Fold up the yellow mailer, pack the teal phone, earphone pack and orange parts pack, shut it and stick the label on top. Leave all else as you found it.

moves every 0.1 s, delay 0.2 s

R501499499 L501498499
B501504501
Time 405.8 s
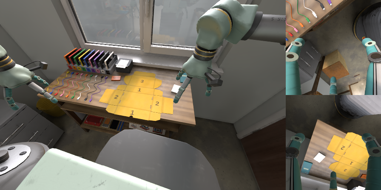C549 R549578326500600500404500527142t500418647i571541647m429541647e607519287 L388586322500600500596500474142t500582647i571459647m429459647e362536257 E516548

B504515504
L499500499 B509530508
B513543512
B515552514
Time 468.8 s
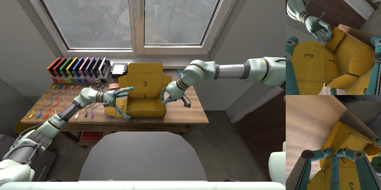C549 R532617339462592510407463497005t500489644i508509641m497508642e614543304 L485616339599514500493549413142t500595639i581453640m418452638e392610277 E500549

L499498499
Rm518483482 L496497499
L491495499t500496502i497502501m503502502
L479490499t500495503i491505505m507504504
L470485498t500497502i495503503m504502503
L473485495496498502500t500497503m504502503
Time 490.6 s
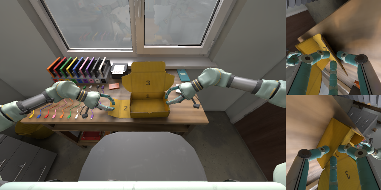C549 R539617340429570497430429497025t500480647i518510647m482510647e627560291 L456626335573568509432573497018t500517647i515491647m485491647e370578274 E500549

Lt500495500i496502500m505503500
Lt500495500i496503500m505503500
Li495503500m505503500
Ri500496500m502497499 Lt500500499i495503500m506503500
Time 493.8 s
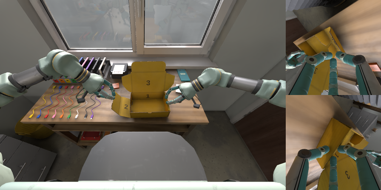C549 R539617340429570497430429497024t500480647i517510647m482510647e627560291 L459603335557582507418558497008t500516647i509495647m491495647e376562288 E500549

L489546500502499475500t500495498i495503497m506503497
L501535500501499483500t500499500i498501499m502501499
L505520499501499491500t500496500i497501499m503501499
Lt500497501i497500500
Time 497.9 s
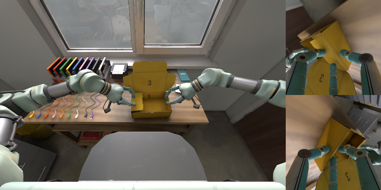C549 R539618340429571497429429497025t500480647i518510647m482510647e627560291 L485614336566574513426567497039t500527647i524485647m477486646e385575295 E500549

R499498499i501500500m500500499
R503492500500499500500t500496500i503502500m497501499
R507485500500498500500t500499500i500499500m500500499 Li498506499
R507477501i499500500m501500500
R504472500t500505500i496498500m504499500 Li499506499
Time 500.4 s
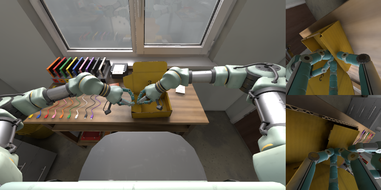C549 R497620338436576501425436516000t500494647i506505647m493505647e599557314 L486615336571569514431572496009t500515643i509495641m490494641e383578292 E500549

R485512498t500525482i470481474m530483474 L498500499501500487500t500501501i501501501m498499502
R483509498t500525483m529483475 L499500499501500491500t500505503i506497503m494496504
R483505498t500525483 L501499500500500495500t500506503i508496503m492495504
R483503498 L502499500500500497500i507496503
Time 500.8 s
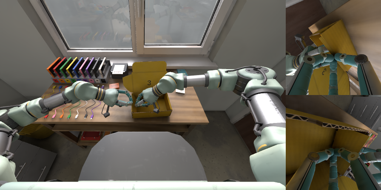C549 R493626338436576501425436517000t500495647i504504646m493503646e595560316 L484615336584553515447585497002t500512641i506495640m493496640e379585284 E500549

R485500498t500523485i475485479m526486479 Lt500500502i500500501m500500501
R487499497t500517489i482490487m519491486 Lt500497501i496502499m504502499
R489500497t500510494i490496494m511495493 Lt500496500i495503498m505503498
R490500497t500504497i498501499m503500498 L508500498t500496500i495503498m505503498
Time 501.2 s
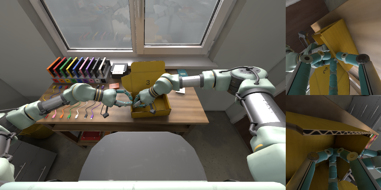C549 R490628338436577501424437517000t500493647i503502645m493502646e592561318 L483615336586549516451587497015t500516643i513492644m486492644e378586282 E500549

R491501497i498502499m502501498 Lt500495499i496503498m504503498
R492502497t500505497i498503499 Lt500495499i496503498m504503498
R492504497 L509499498500500499500t500494498i496503498m504503498
Ri499504500 Lt500493498i495503498m505502498
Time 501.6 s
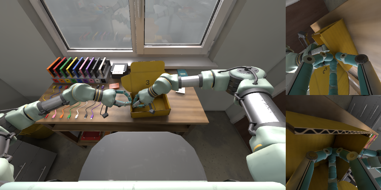C549 R489628338436576501425436517000t500490648i503500645m491501646e591562318 L483615336585549516450587497005t500514643i507496642m492495642e378586282 E500549

R492504497t500505497i499505500 Lt500492497i494502497m506502497
L509499498500501499500t500491497i494502497m506502497
Rt500514492i489498492m514494491 L509498498t500490497i493503496m508503496
Rt500523486i479492483m525488482 Lt500490496i492503495m508503495
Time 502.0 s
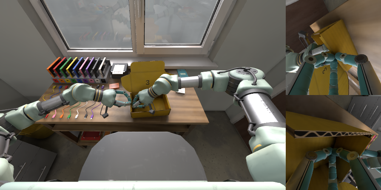C549 R489629338435576501425436516000t500490647i503500644m491502646e591563318 L483615336585550516450586496001t500513643i506498641m494498641e378585281 E500549

Rt500528482i474489478m529486477 Lt500489496i491504495m510504495
R501499499500500500500t500528483 L501499499500500500500t500488495i489504494m510504494
Ri474489479
Ri474488479 Lt500488495m511503494
Rt500526483i474486478m528486478 Li489504493m511504493
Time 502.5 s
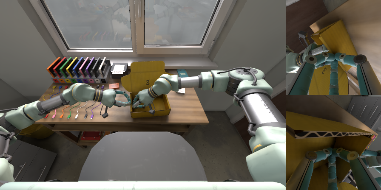C549 R489629338435576500425436516000t500491647i503500643m493500644e591563317 L482616336585551516449586496000t500512643i506500641m494500641e378585281 E500549

Rt500526483 Lt500492496i492502496m508502496
R496502498t500524485i476487481m525488481 L506497499t500497499i497500500m503499500
R492508497501501499500t500517490i483492488m518491488 L511496499501501498500t500499500i499498501m501498501
R491511496t500510494i491497495m510496494 L513496498t500508503i509493505m491493505
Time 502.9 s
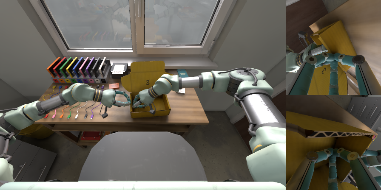C549 R489629338435576500425436516000t500493647i503502644m493501645e592563317 L482616336585551516449586496000t500510643i506499641m494499641e378585281 E500549

R492511496501501499500t500511494i491497495 L513497498t500508503
R493511496t500520489i481490486m521490485 L512498499499502501500t500507503
R495510497t500526483i474486477m529485476 L511499500497504506500t500505503
R496510497i474485477 L509498501495506513500t500504503
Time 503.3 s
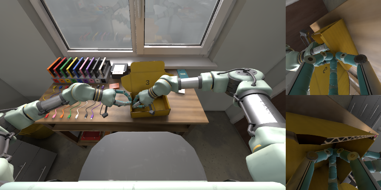C549 R489630339435576502425435516000t500493646i503502644m492502646e591564318 L482615336585550517450586497012t500516645i511494645m489494645e378585282 E500549

R499509497 L507496502494508520500t500504503
R500508497t500524484 L504495502494507519500t500502503
Rm530485476 L502496502496504513500
Ri474481477 Lt500499501
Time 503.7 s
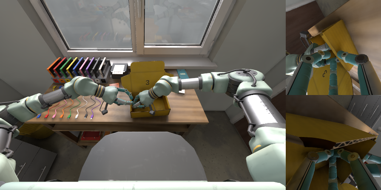C549 R489630339434575502426435516000t500495646i502504644m492502645e592564318 L483614337578562509439579497019t500520647i514492646m485492647e381580289 E500549

Rt500523485 Lt500498500
Lt500497499
hold
L499501500t500497498
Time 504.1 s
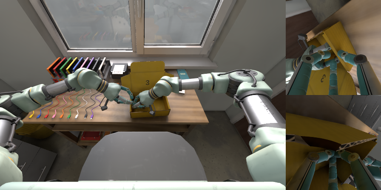C549 R489630338434575502426435515000t500497645i501506645m492503646e592564317 L483613337571570504430571496020t500520649i515492646m485492647e384576294 E500549

L496505501500498501500t500496498
L495509501t500496498
L496511501t500497498
L497512500t500501499i501499500m499499500
L498513500t500502500
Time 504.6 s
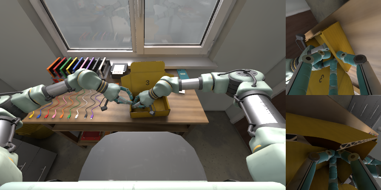C549 R489630338434575502426435516000t500497646i501506645m492503646e591564317 L482615337570571505429571495017t500517647i515492646m485492647e383576293 E500549

L498515499
L498517499i501504500m498504500
R499506498499500498500 L497518499t500503500i503504500m497504500
L495517499
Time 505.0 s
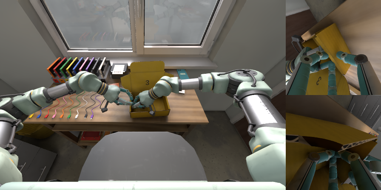C549 R489630339434576503426435516000t500497645i501507645m492503646e591564318 L482618337571570506430571495023t500517646i515486647m486486647e383578293 E500549

L495518499t500502500m498506499
R500506498 L495519499i503508500
R501507499 L496519499i503511500m499510498
R502507499 L497519499i504513501m500512499
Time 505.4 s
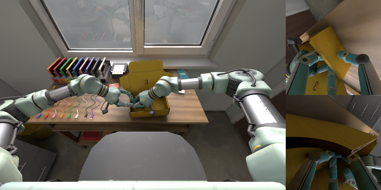C549 R489630339435576503425435515000t500498645i502507645m492504646e591564318 L481622338571570506430571496030t500520646i514481646m483482647e383580292 E500549

L497518499i505515501m500514498
Li506517501m500516498
L497517498498499502500i506518502m500518498
Ri474478475 Li507520502m500519498
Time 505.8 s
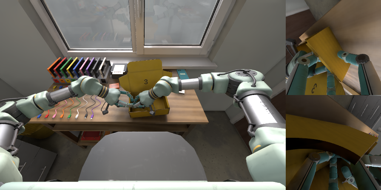C549 R489630339434575503426435514000t500499645i502508646m492504646e591564318 L481623338572569506431572496031t500520646i513479645m483480647e383581292 E500549

Li507521502m500520498
Li508522501m500521497
Li508522501m500521497
Li509523501m500521497
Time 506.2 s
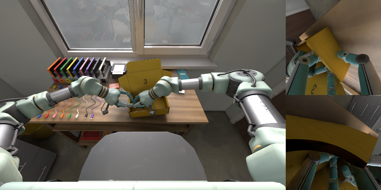C549 R489630339434575503426435514000t500499645i502508646m492505646e591565318 L481623339572569506431572496029t500520646i513481645m483482647e383581292 E500549

L498514498t500502500i512522501m498521497
L499508498
L501501498t500504500i516520500m494520496
L501495498i517519500m493519496
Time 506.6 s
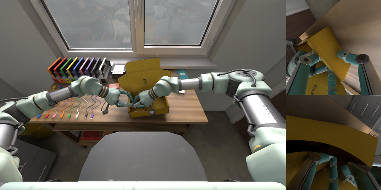C549 R489630339435576503425435514000t500499645i502508646m492505646e591564319 L481623339572569507431572496026t500520646i514484646m484485647e383581293 E500549

L501490498i519517500m492516497
L499485498i520512501m492511498
L497481497t500496499i501500501m503499500
R502508499 L495477497t500491497i492497498m510496498
